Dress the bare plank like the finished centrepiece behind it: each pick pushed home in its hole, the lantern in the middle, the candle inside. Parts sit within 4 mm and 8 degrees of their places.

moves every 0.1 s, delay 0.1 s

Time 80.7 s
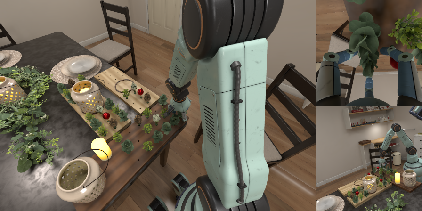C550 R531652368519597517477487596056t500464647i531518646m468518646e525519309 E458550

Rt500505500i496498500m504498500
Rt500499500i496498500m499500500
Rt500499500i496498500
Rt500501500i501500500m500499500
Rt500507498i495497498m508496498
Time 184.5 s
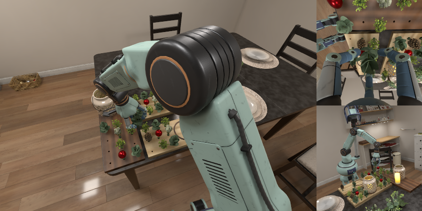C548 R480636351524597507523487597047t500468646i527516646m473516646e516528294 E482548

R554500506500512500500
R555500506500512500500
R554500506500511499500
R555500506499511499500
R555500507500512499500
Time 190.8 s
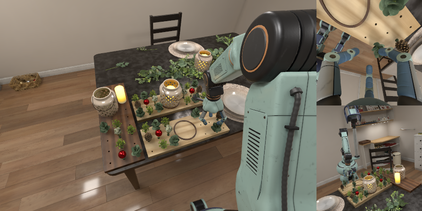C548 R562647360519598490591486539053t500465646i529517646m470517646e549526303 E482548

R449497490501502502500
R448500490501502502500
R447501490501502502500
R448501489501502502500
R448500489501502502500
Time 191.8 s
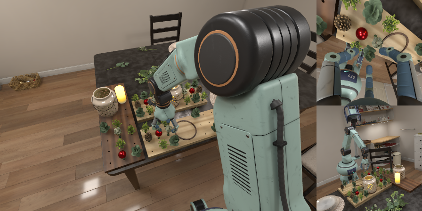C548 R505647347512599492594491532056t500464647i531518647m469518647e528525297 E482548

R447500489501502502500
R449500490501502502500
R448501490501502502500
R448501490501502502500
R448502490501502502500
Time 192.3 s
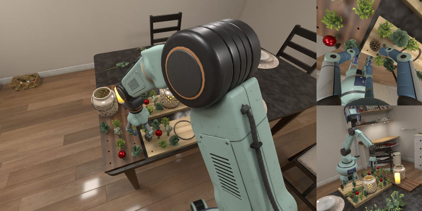C548 R476647341510599494596492528056t500464647i531518647m469518647e516529296 E482548

R449504490501502503500
R456505491
R463506493500501502500
R474508495501502502500
R484508497501502502500
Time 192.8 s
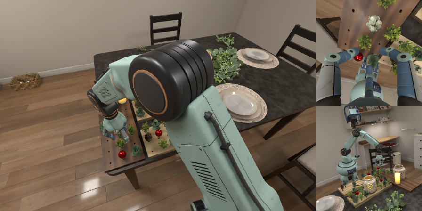C548 R454650336507600495597495525056t500464647i531518647m469518647e505536296 E482548

R492506499
R497505499500500501500
hold
hold
hold
R501511501
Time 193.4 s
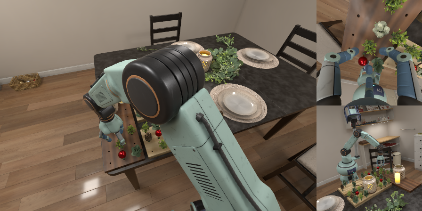C548 R452652335505600495597496524056t500464647i531518647m469518647e504538296 E482548

R501522502
R500526501
R500525500
R501520500
R500513500
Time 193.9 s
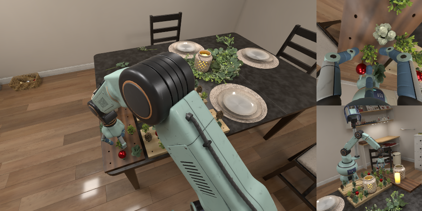C548 R452663336505600495597496524056t500464647i531518647m469518647e500544300 E482548

R500506500
hold
hold
Rt500506500i495497500m505497500
hold
Rt500506500
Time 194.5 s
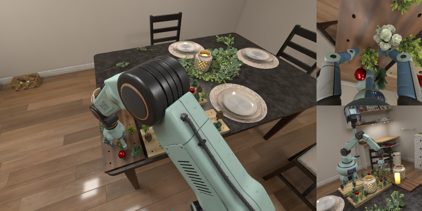C548 R452665336505600495597496524051t500467647i529517647m471517647e500544300 E482548

Rt500506500i495497500m505497500
Rt500506500i495497500m505497500
Rt500502499i498499499m502499499
Rt500506498i492496497m508495497
Rt500511495i486492493m514491493
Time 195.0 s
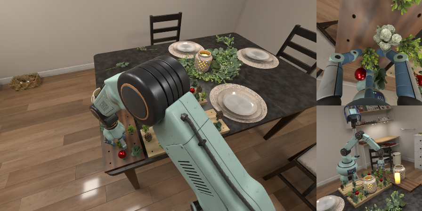C548 R452665336505600495597496524043t500471647i526515647m474515647e500544300 E482548

Rt500514494i483490492m518490492
hold
R500499500t500513495i484491493
R500497500
R500495500
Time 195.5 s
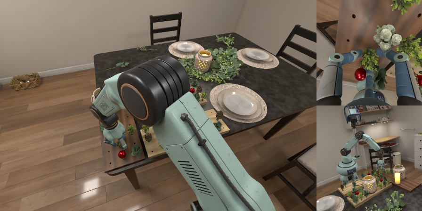C548 R452665336505600495597496524040t500473646i525514646m475515646e500544300 E482548

R500493500
R500490500
R500486500
R501480500
R503474500500501500500
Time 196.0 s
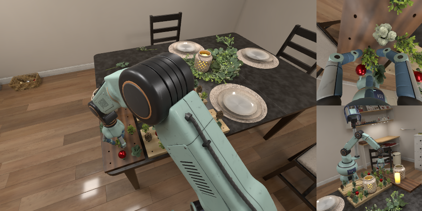C548 R452659336505600495597496524040t500473646i525514646m475515646e502540298 E482548

R511467502500502500500
R522463504500502500500
R534465506500502500500
R544474507
R548484509499502499500
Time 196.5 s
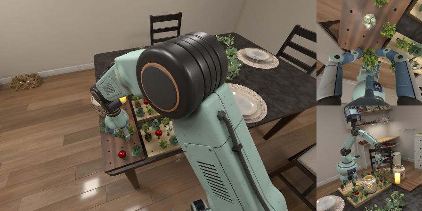C548 R463642338504600495598497521040t500473646i525514646m475515646e515528293 E482548

R551491510t500512496i483492493
R552496509500502499500
R552499509500502500500
R552500509
R552500509500502499500
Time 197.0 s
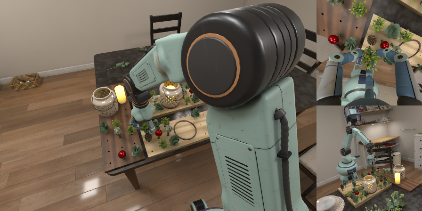C548 R492638344504600495598497518040t500473646i524514646m475515646e529521291 E482548

R552500509500502499500
R552500509500502499500
R552500509
R552501509500501499500
R551501509500502499500
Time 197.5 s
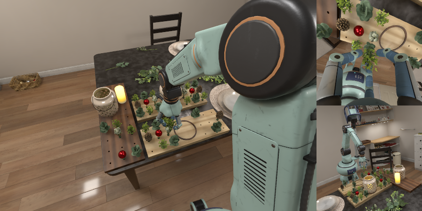C548 R520639349504600495599497515040t500473646i524514646m475515646e539519291 E482548

R551500509500502500500
R552501509500502500500
R552504510500502499500
R551509510
R549515509500501499500
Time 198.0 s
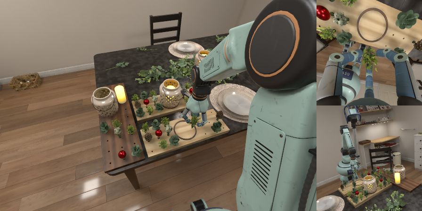C548 R548640355503600494599497511040t500473646i524514646m475515646e548520295 E482548

R542520507500502499500
R531525505500502499500
R519525504
R510521502501502500500
R504515501
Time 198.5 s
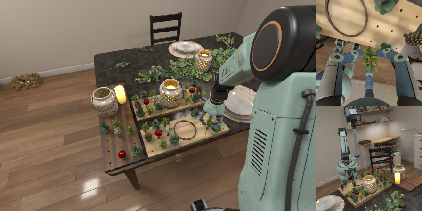C548 R566652358504600494600497509040t500473646i524514646m475515646e554526304 E482548

R501509500
R499504500500500499500
hold
hold
hold
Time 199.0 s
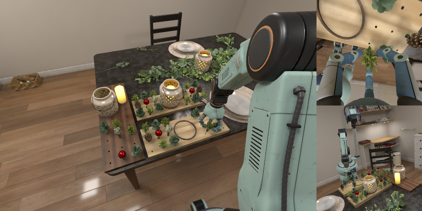C548 R567655358504600494600496507040t500473646i524514646m475515646e554527306 E482548

R501506500500500502500
R501512501499500503500
R501511501
R500508500
R500506499
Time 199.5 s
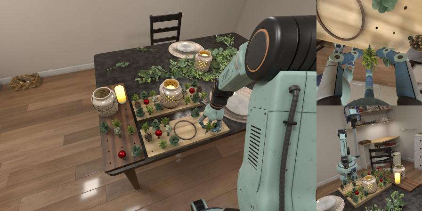C548 R567659359502600493600499507040t500473646i524514646m475515646e555530309 E482548

R500505500
R500504500
R500505500
R500507500
R500508500
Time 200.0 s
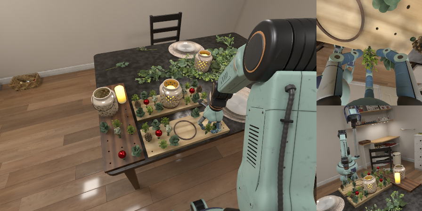C548 R567662359502600494600499507040t500473646i524514646m475515646e555532310 E482548

R500509500
R500510500
R500508500
R500506500
hold
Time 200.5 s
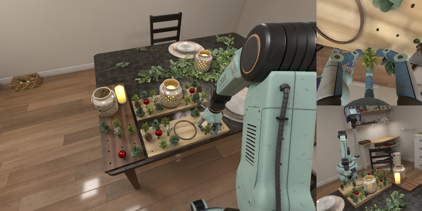C548 R567665359502600494600499507040t500473646i524514646m475515646e556533312 E482548

Ri483493494m518492493
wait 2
R500503500t500506498i492496497m509496497
R500500500t500499500i500499500m500499500
R500498500t500498500i502501500m498501500
R500494500t500496500i503502500m497502500
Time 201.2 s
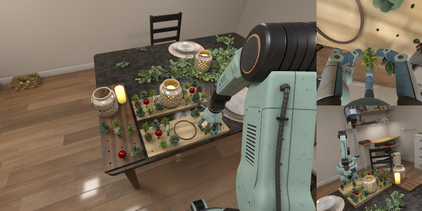C548 R567665359502600493600499507044t500471647i525515646m473515646e555533312 E482548

R500486500t500497500i503502500m497502500
R499478499t500496500m499501500
R490471497499501499500m499500500
R479468494498502499500t500494500i505503500m496502500
R465474489498502499500
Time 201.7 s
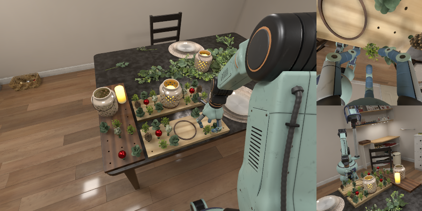C548 R562652357502600492600498506052t500466646i529517646m470517646e552526304 E482548

R455484486498502499500
R451492485497502499500
R450496485497502499500
R449498484498503499500
R449499484498503499500
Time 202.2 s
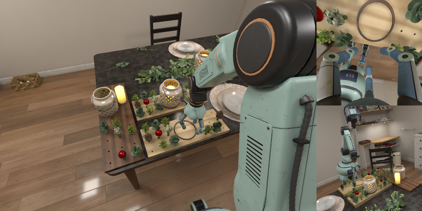C548 R536647348505599488600495502060t500462647i533519646m467519646e542522297 E482548

R449499484498502499500
R450499484498502499500
R449500484498502499500
R449500485497503499500
R449500485
